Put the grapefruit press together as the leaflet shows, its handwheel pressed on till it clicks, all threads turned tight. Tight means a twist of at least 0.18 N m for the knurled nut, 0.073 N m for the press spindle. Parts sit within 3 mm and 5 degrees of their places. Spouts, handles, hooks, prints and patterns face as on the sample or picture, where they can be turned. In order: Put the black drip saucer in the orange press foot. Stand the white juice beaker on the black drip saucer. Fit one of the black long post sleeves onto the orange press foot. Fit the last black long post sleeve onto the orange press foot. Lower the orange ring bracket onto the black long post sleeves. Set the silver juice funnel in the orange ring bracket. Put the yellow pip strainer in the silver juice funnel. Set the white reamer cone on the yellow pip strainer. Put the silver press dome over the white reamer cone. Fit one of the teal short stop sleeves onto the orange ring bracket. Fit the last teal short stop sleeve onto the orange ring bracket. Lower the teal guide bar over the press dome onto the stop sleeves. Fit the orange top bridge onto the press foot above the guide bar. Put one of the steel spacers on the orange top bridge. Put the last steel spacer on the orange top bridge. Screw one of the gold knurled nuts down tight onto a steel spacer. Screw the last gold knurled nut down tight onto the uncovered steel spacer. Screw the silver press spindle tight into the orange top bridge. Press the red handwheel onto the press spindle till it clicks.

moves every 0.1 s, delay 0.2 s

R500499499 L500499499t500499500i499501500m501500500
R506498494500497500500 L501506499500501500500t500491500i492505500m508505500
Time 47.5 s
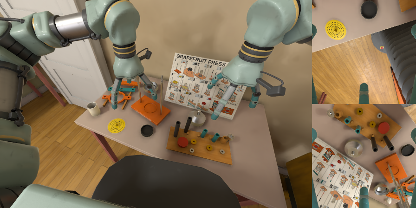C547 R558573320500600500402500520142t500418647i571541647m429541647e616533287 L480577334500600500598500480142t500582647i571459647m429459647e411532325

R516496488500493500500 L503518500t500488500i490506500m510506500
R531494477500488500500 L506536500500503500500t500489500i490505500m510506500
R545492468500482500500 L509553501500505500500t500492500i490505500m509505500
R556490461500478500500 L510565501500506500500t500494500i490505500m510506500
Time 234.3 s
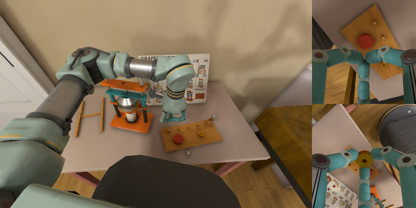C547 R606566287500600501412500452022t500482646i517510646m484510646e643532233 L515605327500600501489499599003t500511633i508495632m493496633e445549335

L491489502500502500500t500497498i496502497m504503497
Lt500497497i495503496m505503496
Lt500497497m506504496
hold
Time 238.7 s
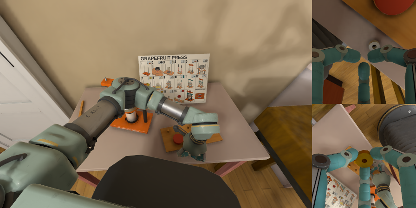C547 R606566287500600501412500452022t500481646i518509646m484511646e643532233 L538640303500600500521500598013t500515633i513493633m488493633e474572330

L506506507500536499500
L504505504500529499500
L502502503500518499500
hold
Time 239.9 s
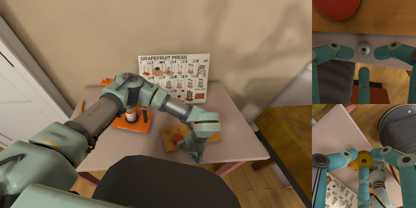C547 R606566287500600501412500452022t500481646i517509646m483509646e643532233 L541643306500600500571500570033t500525633i521488633m479488633e476568330

L499516500
L499510499
hold
hold
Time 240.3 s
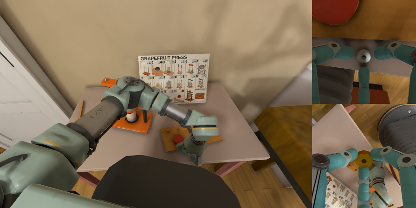C547 R606566287500600501412500452022t500481646i517510645m483509646e643532233 L541649306500600500571500570033t500525633i521488633m479488633e477572329

Rt501513494i485492492m516491491 L499500499
hold
hold
hold
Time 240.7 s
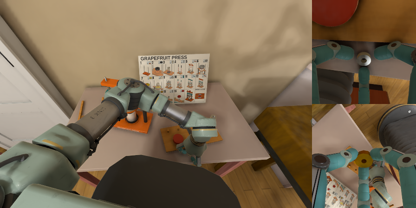C547 R606566287500600501412500452022t500481646i517510645m483509646e643532233 L541650306500600500571500570033t500525633i521488633m479488633e477573328

Lt500495500i496502500m504502500
Lt500494500
Li496502500m504502500
Lt500496500i496502500m504503500
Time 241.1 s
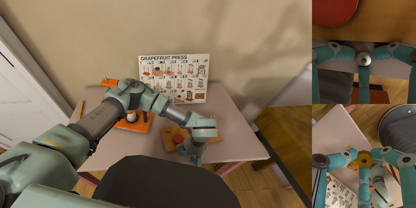C547 R606566287500600501412500452022t500481646i517509645m484510646e643532233 L541650306500600500571500570028t500522633i520489633m481489633e477573328

Lt500497500i496502500m504503500
Lt500497500i496502500m504502500
Lt500496500i496503500m504502500
Lt500500499i499501499m501500499
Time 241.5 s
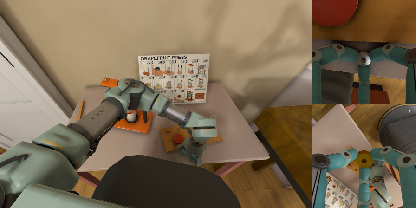C547 R606566287500600501412500452022t500481646i517509645m484510646e643532233 L541650306500600500571500570018t500517633i515491633m485492633e477573328

Lt500499498i496502497m504502497
Lt500498498
hold
Rt501513494m515489491
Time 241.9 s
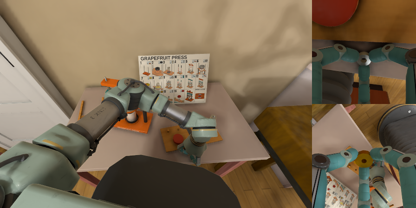C547 R606566287500600501412500452022t500481646i517509645m484510646e643532233 L541650306500600500571500570016t500517632i514492632m486492632e477573328

hold
hold
L499495500
L499491500
